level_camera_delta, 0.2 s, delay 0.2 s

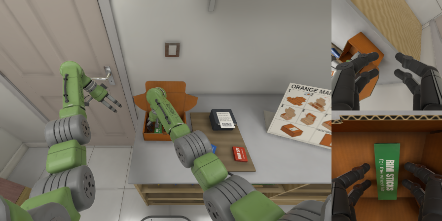R -43 699 488, 0 100 0, -100 0 0, 63, tips 18 -38 147, 18 41 147, -18 38 147, -18 -40 147. L -273 561 527, 50 86 0, -61 36 71, 30, tips 19 23 146, 18 -23 147, -18 -24 147, -18 23 147. Base. Head 0 48. Camera 1571, 0 75 67, 100 0 0

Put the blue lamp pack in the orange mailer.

R506426497500501500514t500492500i500506500m500507500r500494500 L500500500500500500501t500500500i500500500m500500500r500500500 B500500500
